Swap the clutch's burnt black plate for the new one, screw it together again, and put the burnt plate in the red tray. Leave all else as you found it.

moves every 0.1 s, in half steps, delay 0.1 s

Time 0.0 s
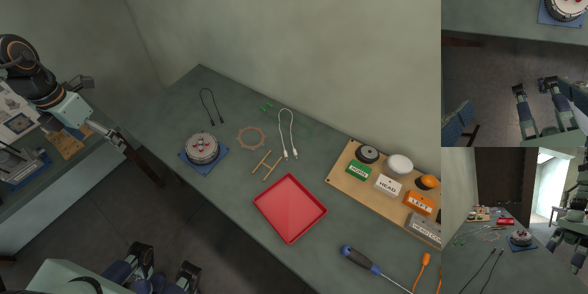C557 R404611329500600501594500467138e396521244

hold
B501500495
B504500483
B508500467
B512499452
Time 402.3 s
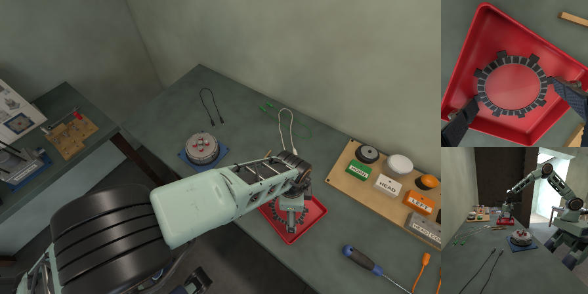C557 R544666294521598497518500598127e469549257

hold
hold
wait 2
R500500500500500500510
R500500500500500500509
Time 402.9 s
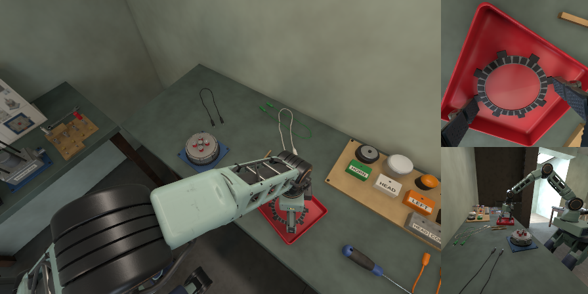C557 R544666294520598497518500598127e469549257

hold
hold
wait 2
R500488500
R500474500
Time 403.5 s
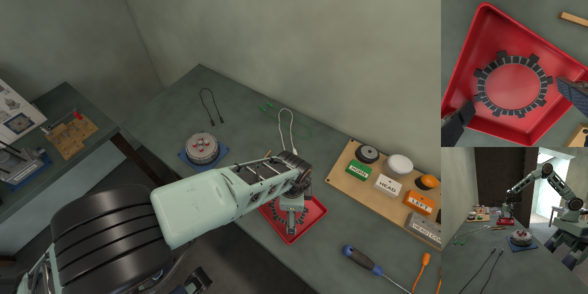C557 R544666294520598497518500598136e469549257

R500450500
R500430500
R500414500
R498412501
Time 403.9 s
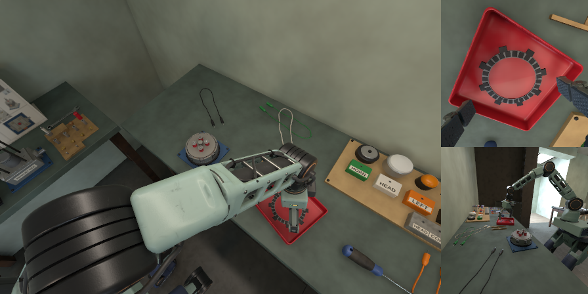C557 R544656294521598497518500598136e466545255

R500416500
R500422500
R501444502
R500466500
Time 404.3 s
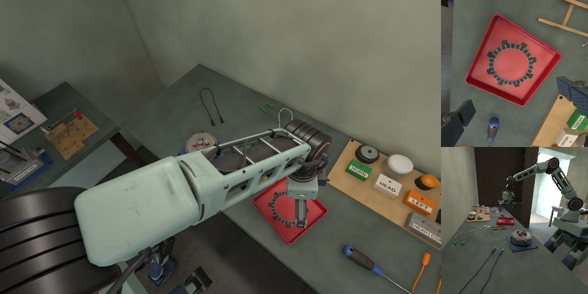C557 R544638294521598497518499598136e460539253

R500486500
R500496500
hold
hold
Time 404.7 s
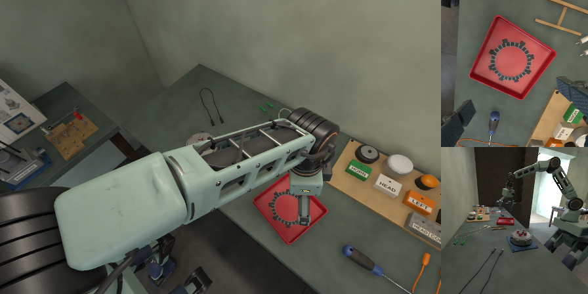C557 R544633294521598497518500598136e459538253

hold
hold
hold
hold
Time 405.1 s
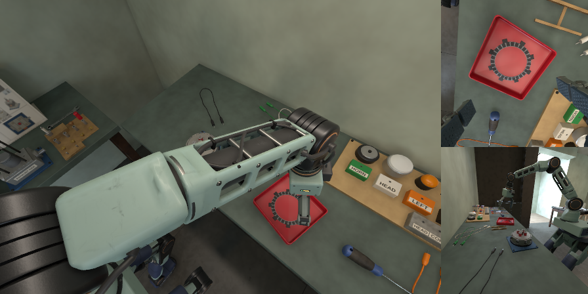C557 R544633294521598497518500598136e459538253

hold
hold
hold
hold
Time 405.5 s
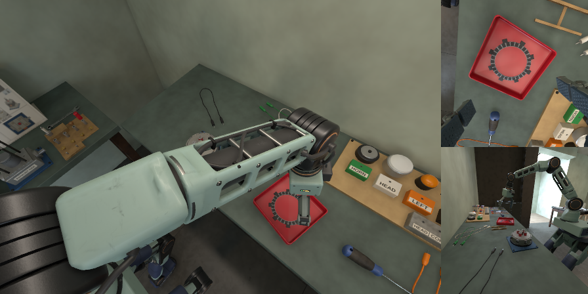C557 R544633294521598497518500598136e459538253

done
